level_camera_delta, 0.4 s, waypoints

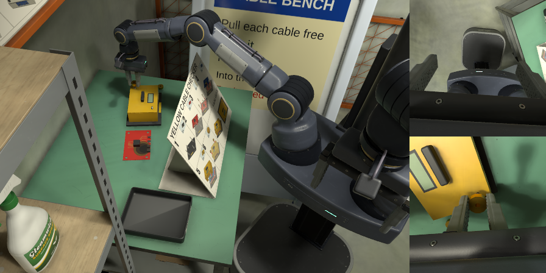R -245 891 1084, 1 100 0, -98 1 20, 23. L 252 477 299, 0 100 0, -75 0 66, 110. Base. Camera 987, 3 74 67, 100 -4 0

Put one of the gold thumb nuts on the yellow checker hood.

R500504500500500500477 L500500500500500500500 B500500500
